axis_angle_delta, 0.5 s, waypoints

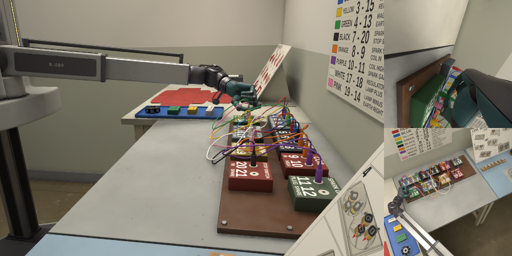R 889 145 67, 20 -89 -40, 97 23 -4, 0, tips 18 38 104, 19 56 103, 7 33 70, -8 29 64, -17 31 57. Base. Camera 896 -839 314, -20 93 -30, 98 20 -2

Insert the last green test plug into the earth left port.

position: 0.0 -0.1 -0.8; rotation: 0.46 0.88 0.07 0.2; thumb: 0.4 1.9 -1.5; index: 0.4 -1.5 -1.0; middle: 0.0 0.0 -0.1; ring: 0.0 0.0 -0.1; little: 0.1 0.0 0.1
base: 0.0 0.0 0.0
